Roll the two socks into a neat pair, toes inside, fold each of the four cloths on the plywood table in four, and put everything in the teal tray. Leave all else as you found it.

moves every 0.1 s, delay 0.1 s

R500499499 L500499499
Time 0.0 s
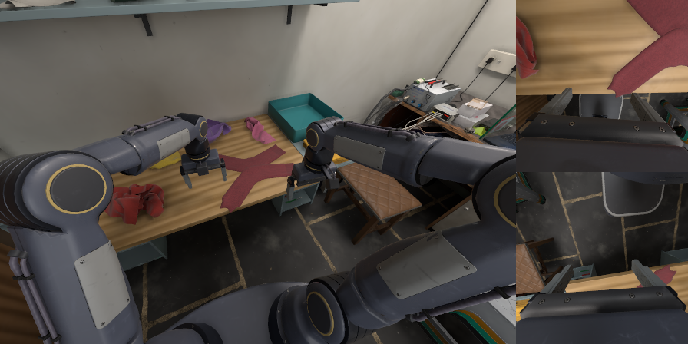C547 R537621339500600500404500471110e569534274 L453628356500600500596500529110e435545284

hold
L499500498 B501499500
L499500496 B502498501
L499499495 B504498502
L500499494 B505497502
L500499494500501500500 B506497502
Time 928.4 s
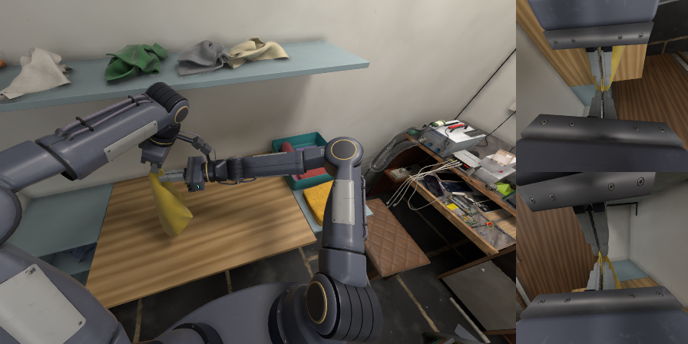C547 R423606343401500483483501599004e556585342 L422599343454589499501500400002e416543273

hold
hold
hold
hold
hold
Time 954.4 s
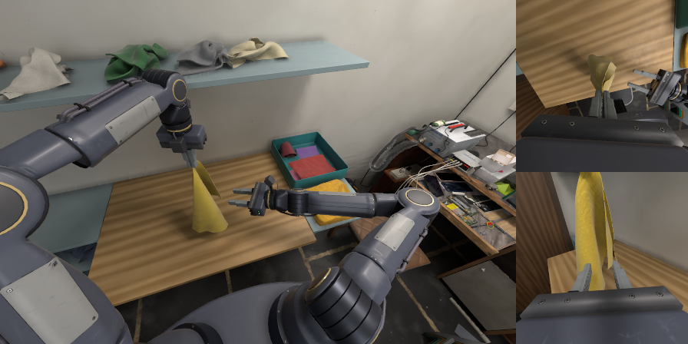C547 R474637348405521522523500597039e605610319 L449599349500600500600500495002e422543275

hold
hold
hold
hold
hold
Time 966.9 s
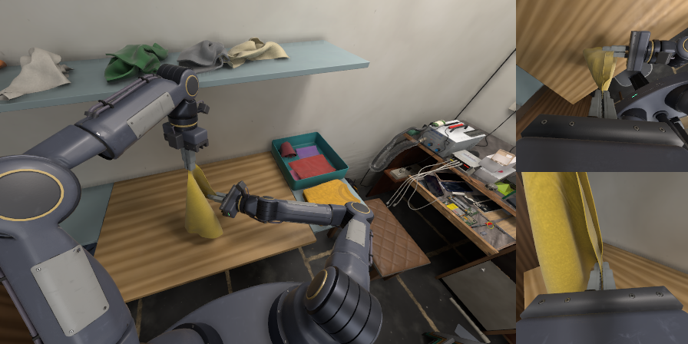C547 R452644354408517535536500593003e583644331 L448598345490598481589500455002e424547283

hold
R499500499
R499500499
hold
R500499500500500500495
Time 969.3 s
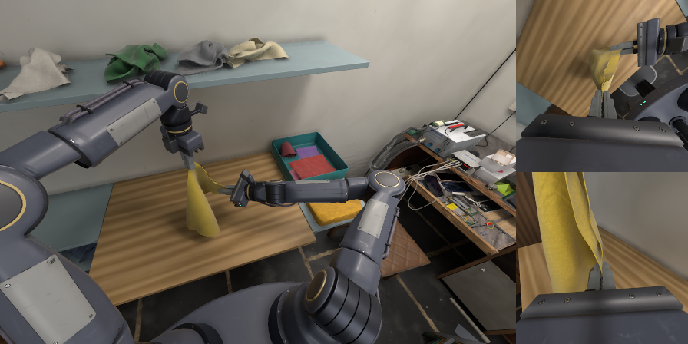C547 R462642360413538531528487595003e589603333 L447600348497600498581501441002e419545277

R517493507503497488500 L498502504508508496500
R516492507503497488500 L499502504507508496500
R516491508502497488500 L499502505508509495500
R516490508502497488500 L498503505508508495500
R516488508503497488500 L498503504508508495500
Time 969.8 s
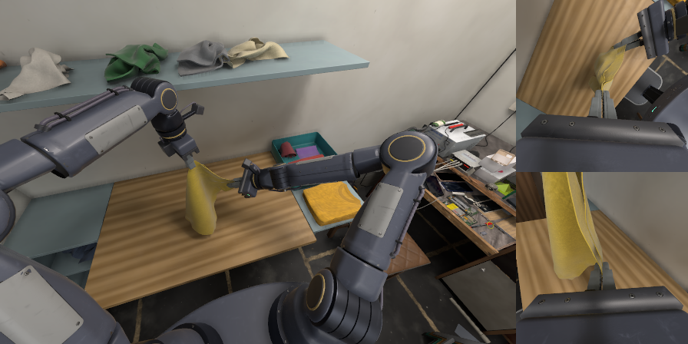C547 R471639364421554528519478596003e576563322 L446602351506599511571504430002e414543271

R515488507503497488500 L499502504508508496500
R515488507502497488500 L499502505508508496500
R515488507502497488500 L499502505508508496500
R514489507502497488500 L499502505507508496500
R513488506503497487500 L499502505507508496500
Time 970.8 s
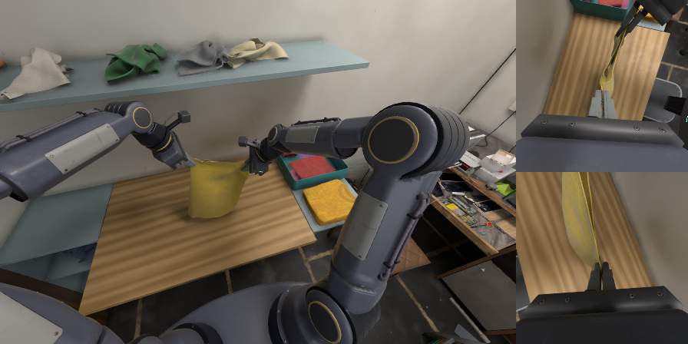C547 R484626373447581526495466594003e551537300 L445605357527590534550517415002e405544263

R508484505503497489500 L500501504507508496500
R507484505502497488500 L500501505507508496500
R506483504502497488500 L499502505508508496500
R505482504503497488500 L500502504508508495500
R505481503503497488500 L500502504508509495500
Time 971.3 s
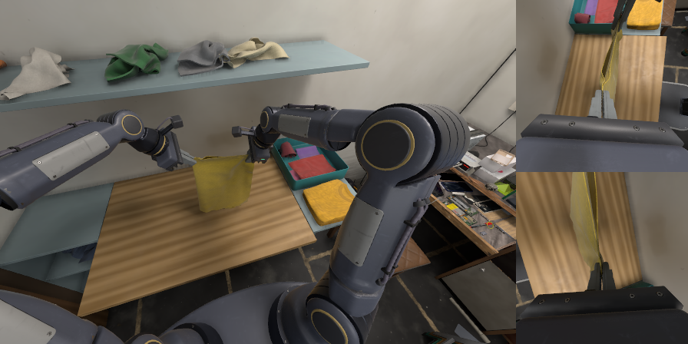C547 R488617376464589528483465592003e546535296 L445606360539583541538526411002e400547262

R504482504502497488500 L500501505508508496500
R503483504502497489500 L500501504507507496500
R502489502 L500501502504504498500
R501495499
R502499499500500500500
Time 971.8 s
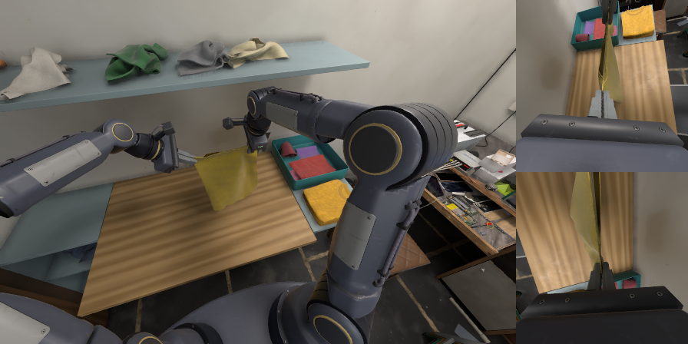C547 R490609378480593530472465589003e542535295 L445607363551574544529534410002e394552262

L500499499500500500500
hold
hold
hold
hold
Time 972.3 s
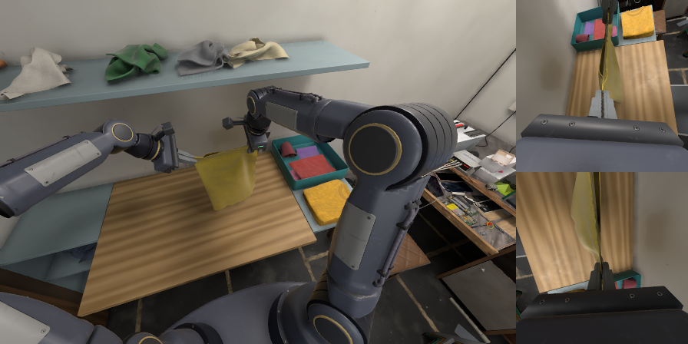C547 R490609378480593530472465590003e541535295 L445608363551574544529534410002e394552262

hold
hold
hold
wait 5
R497501510503500500500 L497501510503500501500
R493503521506500501500 L494504521506500502500
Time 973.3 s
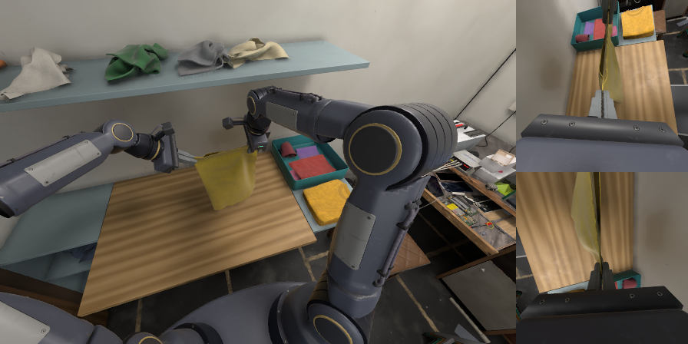C547 R490609378480593530472465590003e541535295 L445608363551574544529534410002e394552262

R492506526507500502500 L493507525507500502500
R493507524507500503500 L494508523507500502500
R494508520507500503500 L495508520507500502500
R495510517507499502500 L495509518507500503500
R495511515508500502500 L496511515507500503500
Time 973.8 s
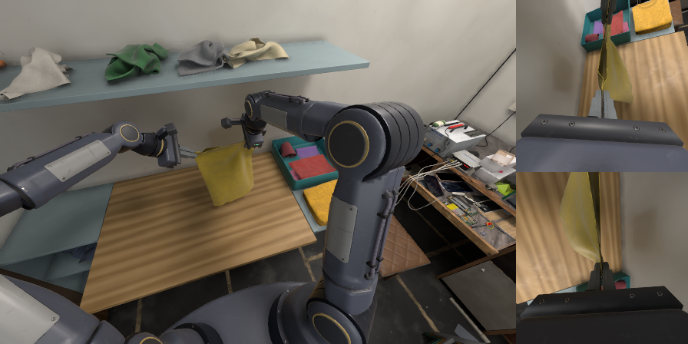C547 R486612390477589540474455585003e537537300 L441611375549570552527545415002e392558269

R496512513507500502500 L497513512507500502500
R497514511505500501500 L497514510506500501500
R498517509504500500500 L497516509
R499519507503501500500 L498519508502500501500
R499521504502501500500 L499521505502500501500
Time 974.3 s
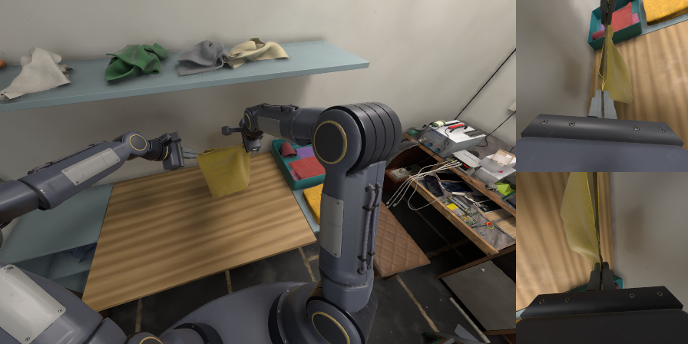C547 R484620397475583549474445580003e533540305 L439619382546566559525554420002e390563274

R501521500 L501521499501500500500
R502522495499500499500 L501522494498500500500
R504522490497500498500 L503523489497500499500
R505524486496500498500 L505524486497500499500
R506524482497500499500 L505524483497500499500
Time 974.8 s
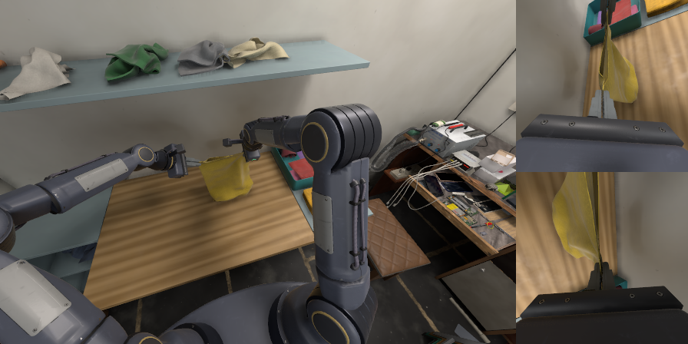C547 R484633396477585548474447581003e529542308 L440632381547567558525553419002e387568276

R506524481497501499500 L506523482496500499500
R506523481497501498500 L506523481496500499500
R506523481496500498500 L505522481496500499500
R506520483496500498500 L505521483496500499500
R506520483496500498500 L506520483496500499500
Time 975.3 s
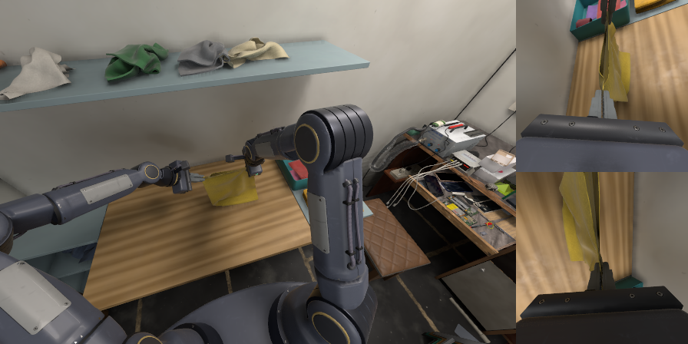C547 R487645388480588544473452584003e527543308 L442644373548569554526547416002e386569276

R505520483496500498500 L505520483496500499500
R505518484496500498500 L505518484495500499500
R505518483496500498500 L505518484495500499500
R506518482495501498500 L506517483495500499500
R506517483496501498500 L505517482496500499500
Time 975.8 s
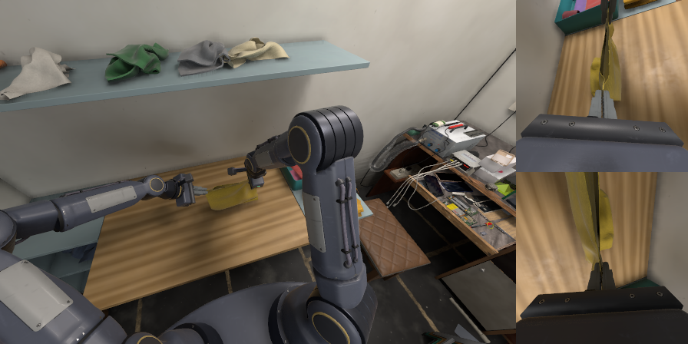C547 R490656379483591537472460587003e525544310 L445654364550572548527540412002e385571277

R506518482496500498500 L506517482496500499500
R506517482496500498500 L506518482495500499500
R506518482495500498500 L506518482495500499500
R506518481495500498500 L506518481495500498500
R507518481495500498500 L506518481495500498500
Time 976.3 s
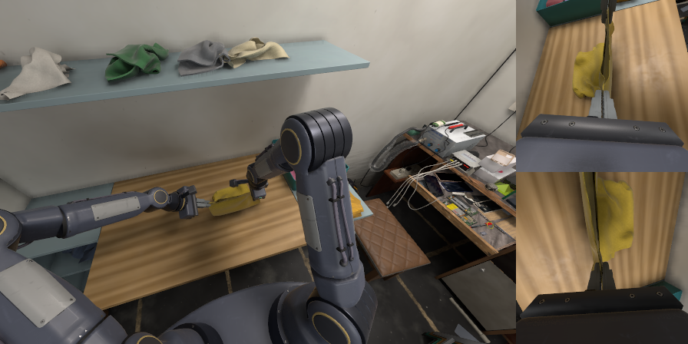C547 R493665370487595530471468590003e522546312 L448664355551575542528532409002e384573277

R506518480495501498500 L506518481495500499500
R507519479495501497500 L506519480495500499500
R507520479494500497500 L506519479494500498500
R507521478494500497500 L507520478493500498500
R508521478494500497500 L507520478493500498500
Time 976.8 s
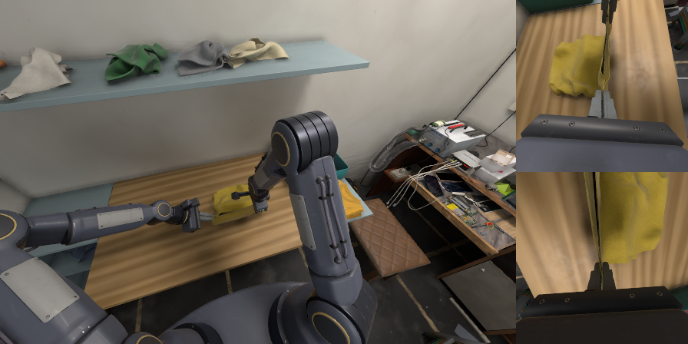C547 R496676360492597521471478593003e518549314 L451674345554577535529522407002e383577279

R508519477494500497500 L507520477494501499500
R508518477494500497500 L507518477494501498500
R507517477494500497500 L507517477494500498500
R508516476494500498500 L507516477494500498500
R508515477494500498500 L507514477494500499500
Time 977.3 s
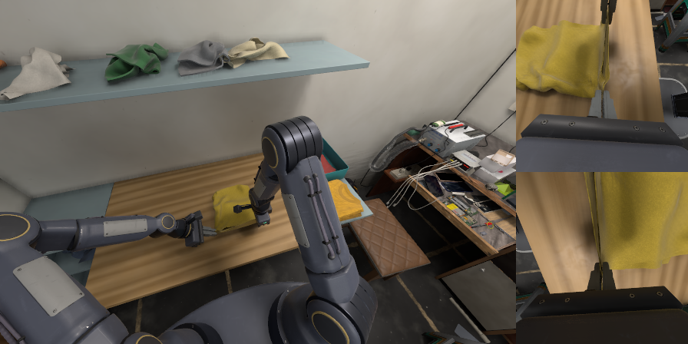C547 R500687347498600509470491595003e514555319 L455686332557578525530509405002e381584281

R508513477494500498500 L508513477494500499500
R507511478495500498500 L507512478494500499500
R504506486497500499500 L504506487
L502501494
R501500499
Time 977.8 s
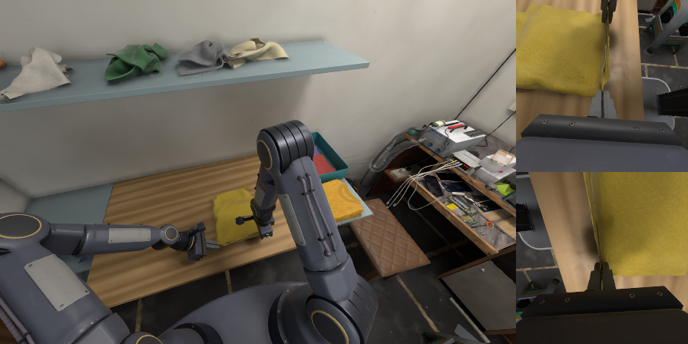C547 R503693338501600501470499595003e512558321 L458691323559579518530500405002e381586283

hold
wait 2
R501499500 L501500500
R502499500 L502500501
hold
hold
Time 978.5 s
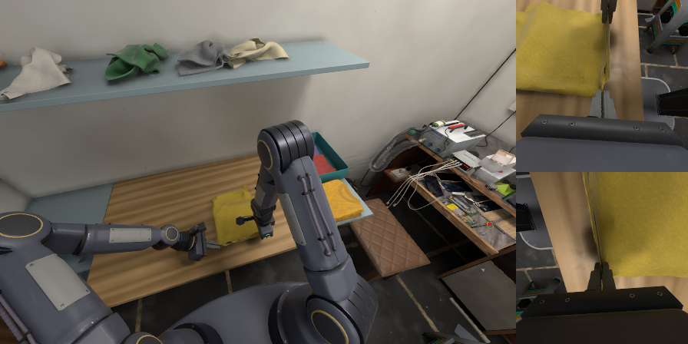C547 R503693338501600501470499595003e512558321 L458692324558579518530500405002e381586283

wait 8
R500500501500500500510
R500499502
R500499503
R500499503500500501516
R499499503
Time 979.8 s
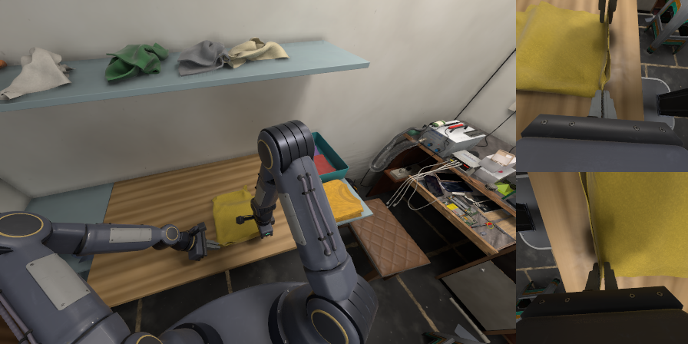C547 R503693339501600501470499595013e512558321 L458692324558579518530500405002e382586283

R499499503500500500506
R499499503
R500499502500500500507
R500499502
R499499503500500500506
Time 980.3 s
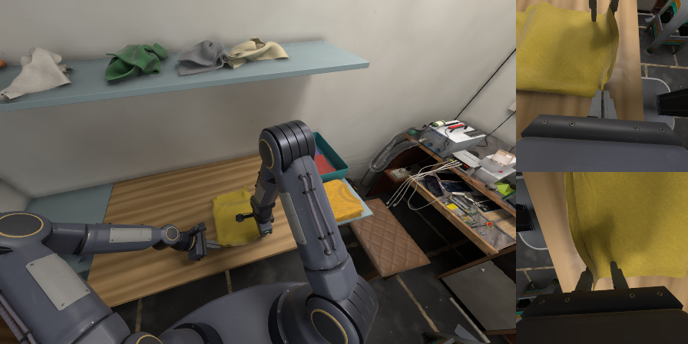C547 R503692340500600501470499595032e513558322 L458692324558579518530500405002e382586283

R499500503e503502503
R499500503500500500506
R500499503
R500499502500500500506
R500499502
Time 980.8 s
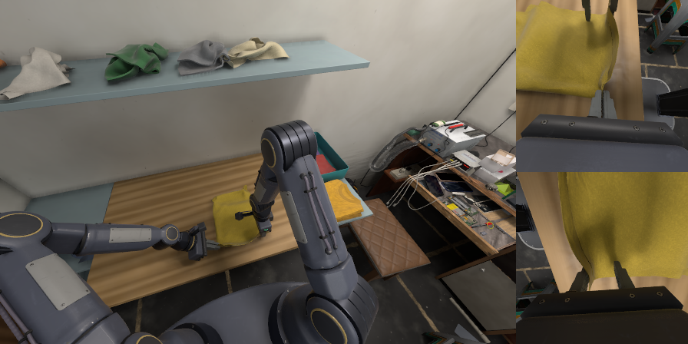C547 R502692342500600501470500595044e514559322 L458691324558579518530500405002e382586283

R499499502
R500499502
hold
hold
hold
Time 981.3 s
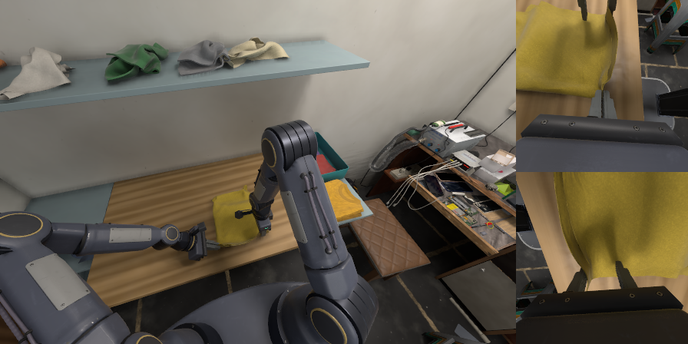C547 R502692344501600500470500595050e514559323 L458691324558579518530500405002e382586283

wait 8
R500500499499500500500
R500501499498500499500
R501502499497500499500
R501501500497500499500
R501501500
R500500499499500500500
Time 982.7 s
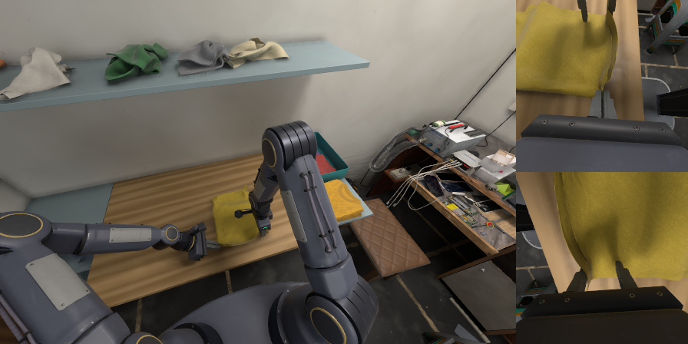C547 R502693344502600496470504595050e514560324 L458691324558579518530500405002e382586283

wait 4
R501500500
hold
R501501499
hold
hold
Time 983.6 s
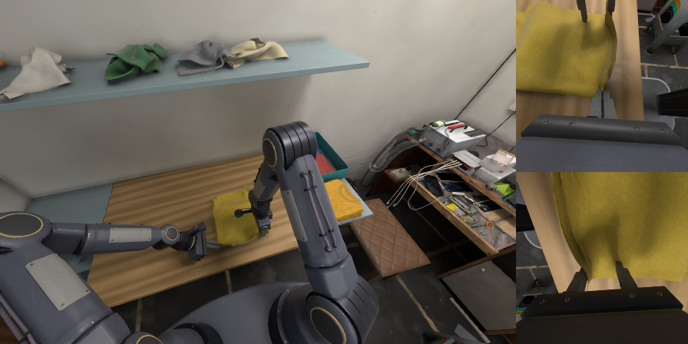C547 R502693343502600496470505595050e515561324 L458691324558579518530500405002e382586283

R500500499
hold
hold
hold
hold
hold
R501500500
hold
R501500499
R500500499
hold
hold
R501500499
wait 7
R501500499
hold
hold
R500500499
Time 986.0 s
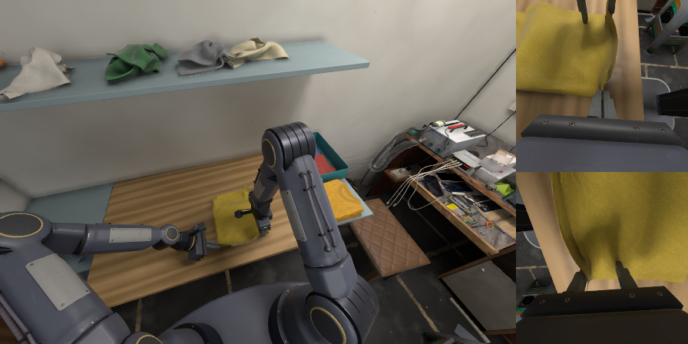C547 R502694343502600496470505595050e514561325 L458691324558579518530500405002e382586283

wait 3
R501500499500500500497
R501500499500500500508
R501500498500500500506
hold
R501500498500500500506
R501500498
R501500498500500500504
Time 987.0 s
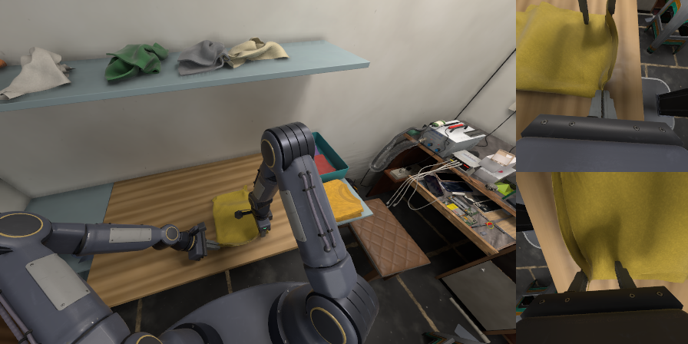C547 R502694343502600496470504595047e514561324 L458691324558579518530500405002e382586283

R501500498
R501500498500500500492
R501500498
R501499498500500500497
R501500498
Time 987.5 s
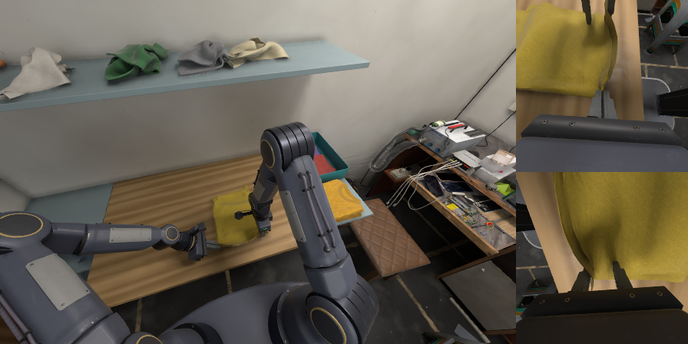C547 R502694342502600496470504595036e514561324 L458691324558579518530500405002e382586283

hold
R501500499
hold
hold
hold
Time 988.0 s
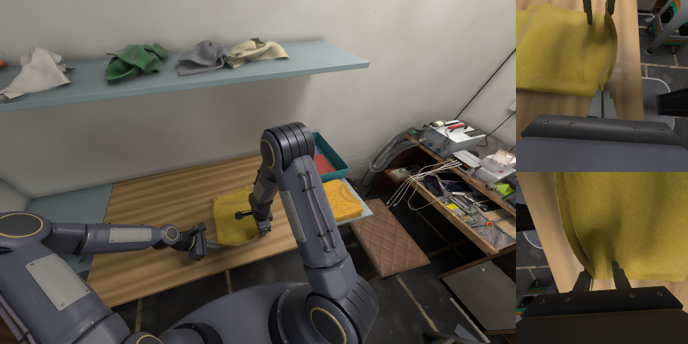C547 R502694342502600496470504595036e514561324 L458691324558579518530500405002e382586283

hold
R501500498499500500504
hold
R501500497500500500506
R501500497
R501500497
R502500496
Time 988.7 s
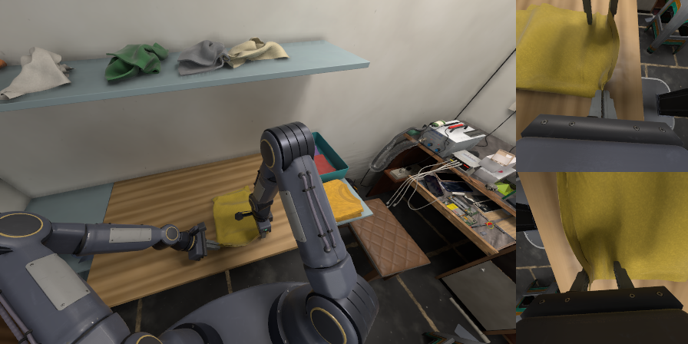C547 R502694341502600496470504595043e514561324 L458691324558579518530500405002e382586283

R502500496500500500504
R502500497
R501500498
R501500497
R501500497500500500503
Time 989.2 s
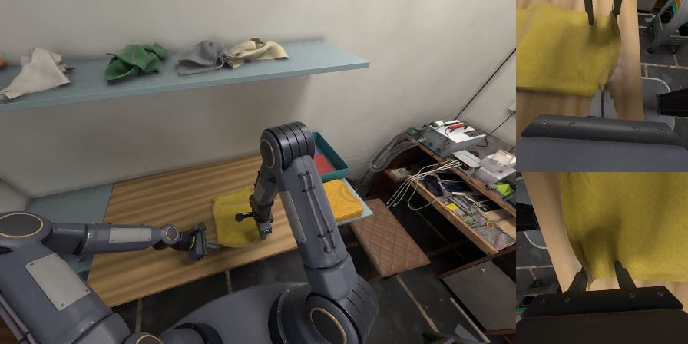C547 R503694340502600496470504595047e513560324 L458691324558579518530500405002e382586283

R502500497
R501500497
hold
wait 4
R501500499499500500503
hold
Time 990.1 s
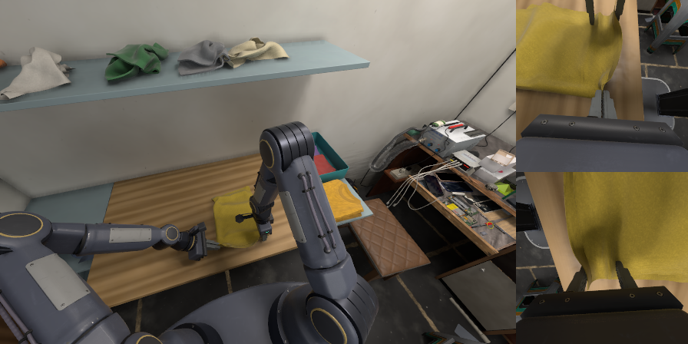C547 R503694339502600496470504595050e513560323 L458691324558579518530500405002e382586283

R501500498500500501504
hold
R501500498500500500500
hold
R501499498500500500503
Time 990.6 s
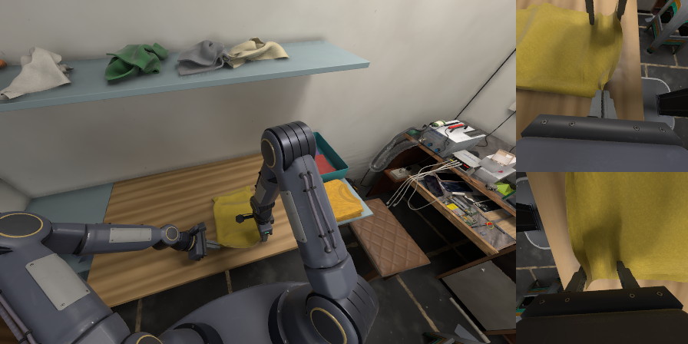C547 R503694339502600496470504595054e514560323 L458691324558579518530500405002e382586283

R501500498
R501500498
hold
R501500498499500500504
R501500498
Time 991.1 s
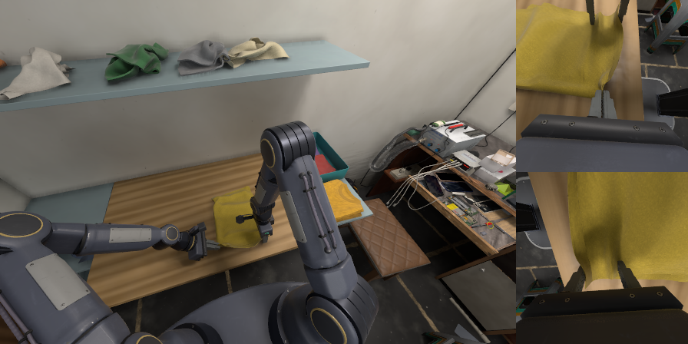C547 R503694338502600496470504595058e514560323 L458691324558579518530500405002e382586283

R501500499500500500500
R501500499
hold
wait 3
R501498499500500500497
R501496498500500500495
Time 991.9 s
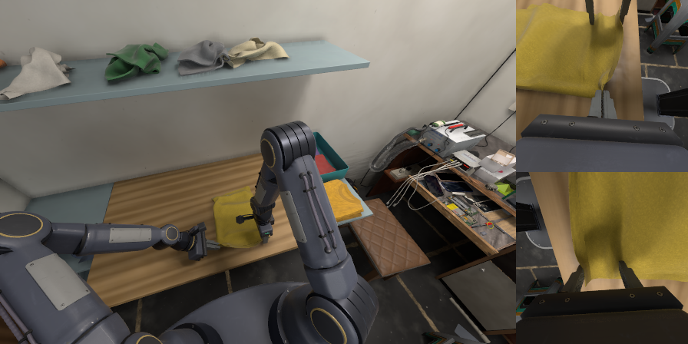C547 R504694338502600496470504595062e514560323 L458691324558579518530500405002e382586283

R501495498
R501496498500500500490
R501498497
R501500496500500500490
R502500495500500500490
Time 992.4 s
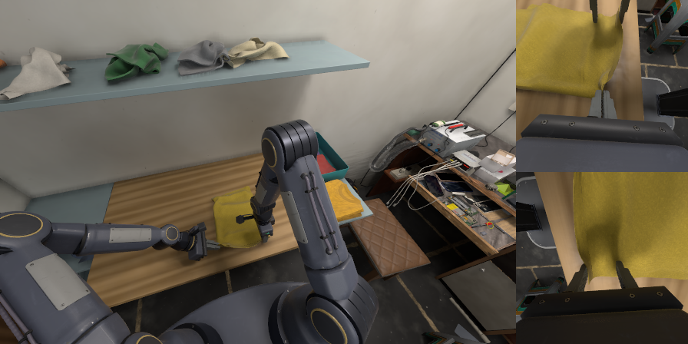C547 R504693337502600496469504595045e514558322 L458691324558579518530500405002e382586283

R502499495500500500495
R502499495
R502500495500500500494
R502500495
hold
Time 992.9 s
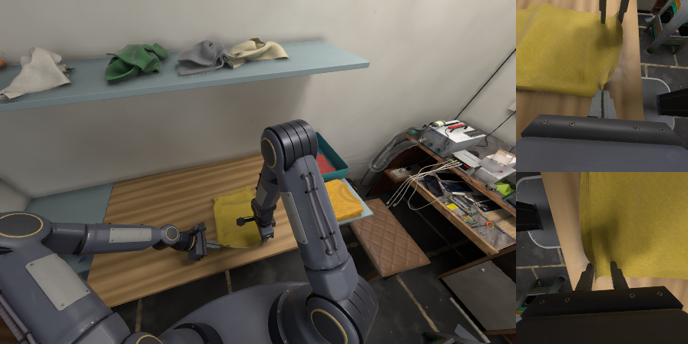C547 R505693334502600496469505595030e514558322 L458691324558579518530500405002e382586283

R501500498
R501501499
R501502499
R500502500
hold
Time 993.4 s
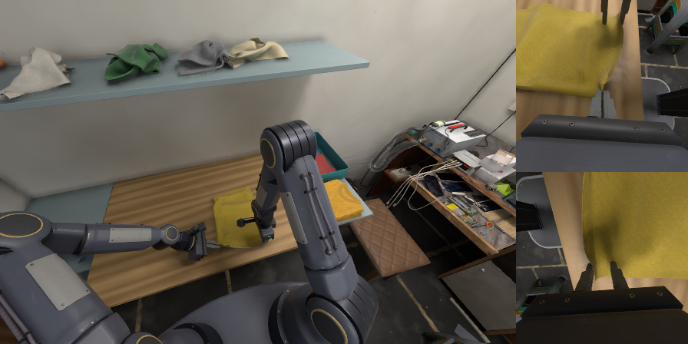C547 R505694334502600496469505595030e513558322 L458691324558579518530500405002e382586283

hold
R501500499
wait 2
R500500499
R500501499
hold
R501501500
R501501500
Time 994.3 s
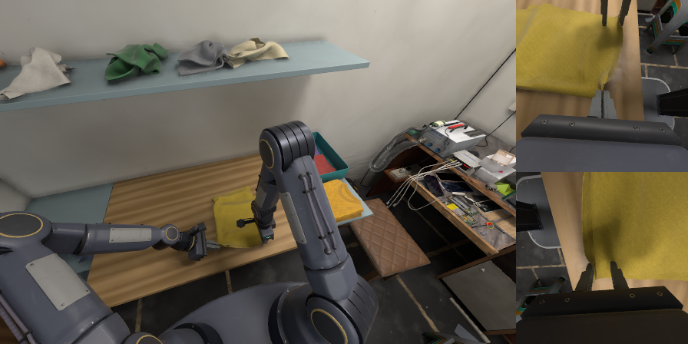C547 R505694334502600496469505595030e513559322 L458691324558579518530500405002e382586283

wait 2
R501501499500500500497
hold
R501501498
hold
R502501497500500500497
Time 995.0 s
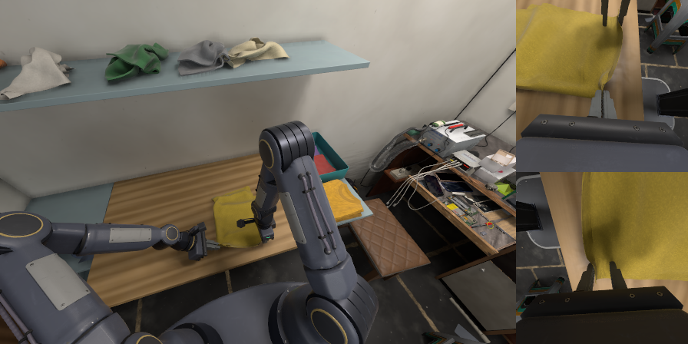C547 R505694334502600496469504595028e513559322 L458691324558579518530500405002e382586283

hold
R502501497
R501501496
R501500496499501500497
R502501497499501500496
